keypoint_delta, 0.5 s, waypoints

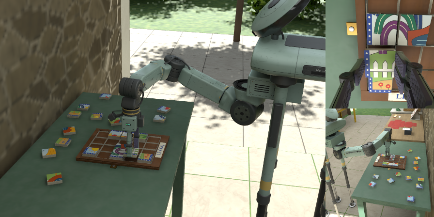R -100 780 1366, 0 100 0, 15 0 99, 49. Base. Camera 1676, 1 41 91, 100 -2 0

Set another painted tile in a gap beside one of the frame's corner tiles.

R500502503501499508501499489
